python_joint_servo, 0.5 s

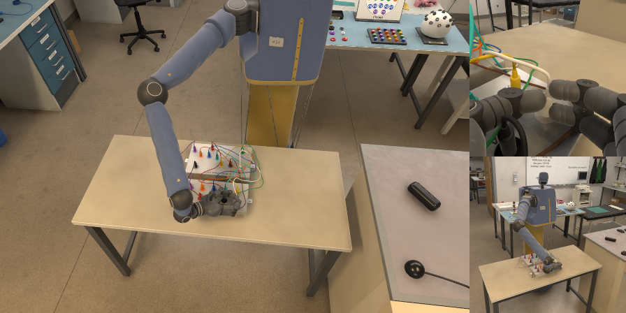R joints 81 39 -119 66 -51 78 92, 739 -232 62, -47 82 -31, 86 51 3, 2, tips 0 -13 161, 15 10 159, -15 12 163. Torso joints 727. Base. Camera 1490 -229 1249, -64 -1 -77, -1 100 0
arm.servo_j([1.405, 0.683, -2.072, 1.150, -0.893, 1.366, 1.612])
arm.gripper.move(0.002)
arm.move_thumb(0.000, -0.013, 0.161)
arm.move_index(0.015, 0.010, 0.159)
arm.move_middle(-0.015, 0.012, 0.163)
torso.move(0.727)
base.move(0.000, 0.000, 0.000)

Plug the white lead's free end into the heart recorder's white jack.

arm.servo_j([1.406, 0.692, -2.058, 1.166, -0.897, 1.344, 1.616])
arm.gripper.move(0.019)
arm.move_thumb(0.000, -0.022, 0.158)
arm.move_index(0.015, 0.020, 0.160)
arm.move_middle(-0.015, 0.019, 0.160)
